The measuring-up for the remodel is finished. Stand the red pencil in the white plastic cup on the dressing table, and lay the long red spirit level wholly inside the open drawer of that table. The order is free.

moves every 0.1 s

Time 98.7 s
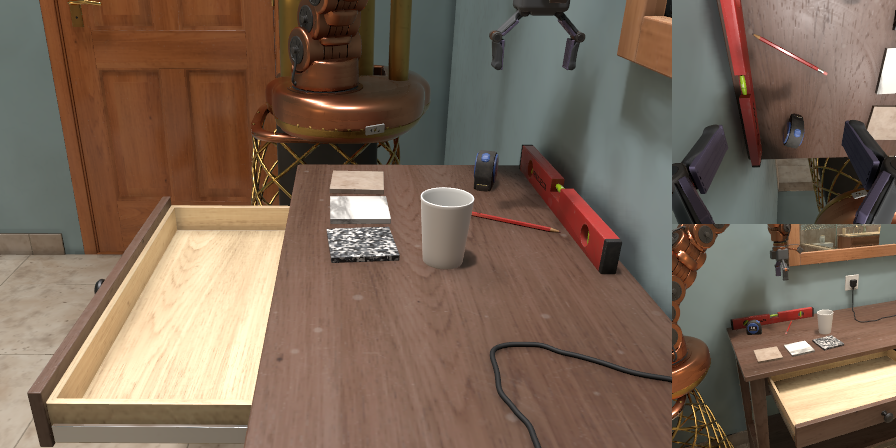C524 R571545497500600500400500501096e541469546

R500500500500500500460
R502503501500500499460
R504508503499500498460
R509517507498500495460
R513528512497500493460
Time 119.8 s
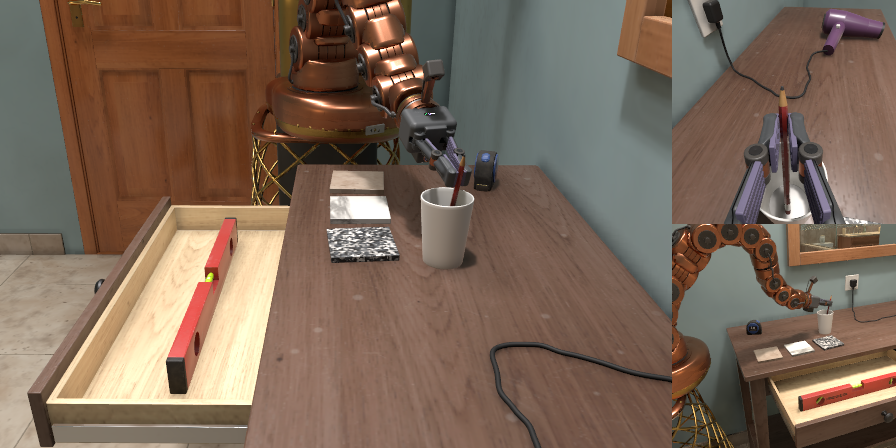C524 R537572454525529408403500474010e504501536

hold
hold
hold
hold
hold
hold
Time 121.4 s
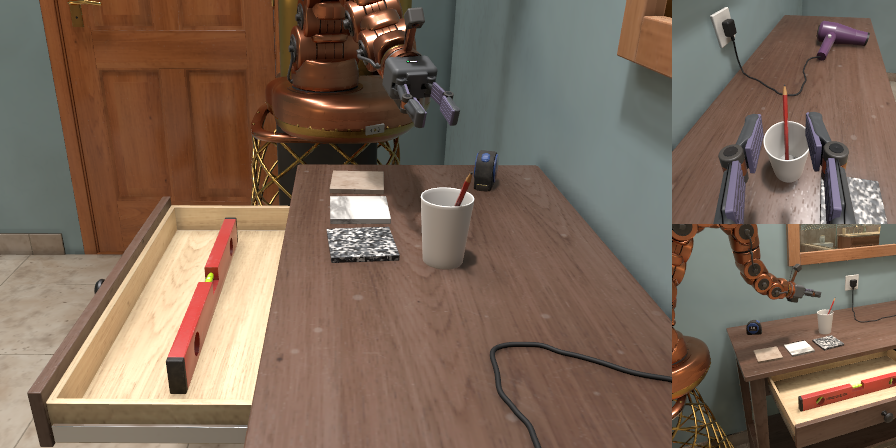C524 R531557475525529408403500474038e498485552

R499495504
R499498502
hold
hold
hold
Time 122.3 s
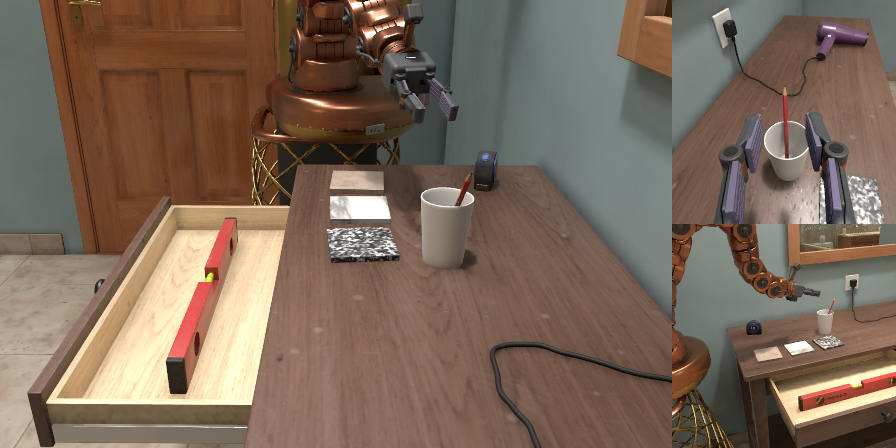C524 R531556475525529408403500474038e497484554

done
